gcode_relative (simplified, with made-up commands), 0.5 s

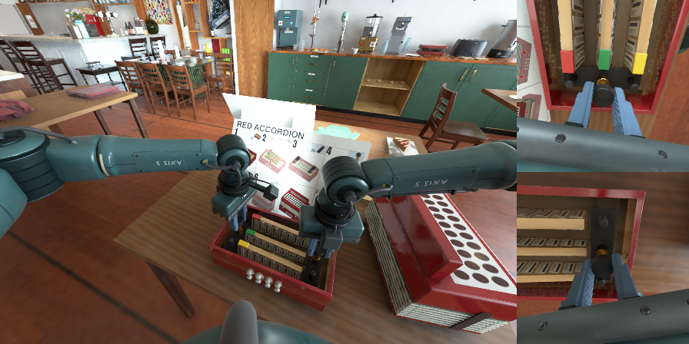R 338 -160 114, -1 0 -100, -21 -98 0, 24. L 433 23 113, 1 1 -100, -80 60 0, 24. Base. Head -4 38. Camera 114 -6 523, 78 -6 -62, -7 -100 0

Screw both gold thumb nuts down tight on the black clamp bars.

T1 G91 G1 X-0.5 Y0.0 Z-0.2 A-0.1 B-0.3 C-58.0 S0.0
T2 G91 G1 X0.3 Y0.0 Z-0.1 A0.0 B0.5 C-58.3 S0.0
